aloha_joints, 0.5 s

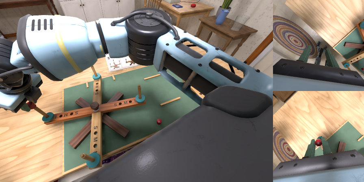R joints 123 -5 -95 74 -94 64 -150, 536 175 986, 28 34 -90, 79 -62 1, 22. L joints 120 79 -75 135 104 -102 78, 339 336 1023, 0 -1 -100, 34 -94 1, 49. Torso joints 412. Base. Head -30 51. Camera 175 -38 1313, 54 -32 -78, -51 -86 0
[2.087, 1.379, -1.310, 2.351, 1.812, -1.780, 1.353, 0.45, 2.155, -0.095, -1.652, 1.283, -1.649, 1.121, -2.622, 0.20, 0.412, 0.000, 0.000, 0.000, -0.530, 0.896]

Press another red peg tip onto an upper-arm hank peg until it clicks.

[2.087, 1.378, -1.309, 2.350, 1.812, -1.781, 1.353, 0.45, 2.154, -0.097, -1.654, 1.279, -1.648, 1.123, -2.624, 0.11, 0.412, 0.000, 0.000, 0.000, -0.529, 0.896]
